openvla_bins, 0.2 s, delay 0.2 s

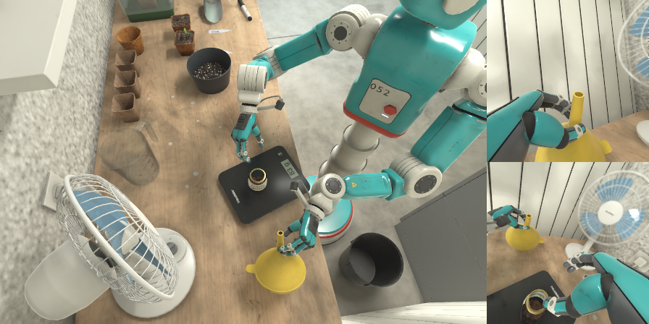R 24 -24 646, 35 74 57, -64 63 -43, 43, tips 10 5 83, 15 58 83, 4 58 83, -7 27 44, -14 26 39. L 80 175 579, -79 57 24, -12 -52 85, 13, tips 11 -18 82, 16 -41 82, 4 -41 83, -7 -27 38, -14 -27 35. Camera 738, -3 -46 -89

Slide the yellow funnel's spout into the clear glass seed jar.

129 126 120 124 118 118 174 128 128 128 128 128 128 128 128 128 128 128 128 128 128 128 130 121 129 101 134 127 0 128 128 128 128 128 128 128 128 128 128 128 128 128 128 128
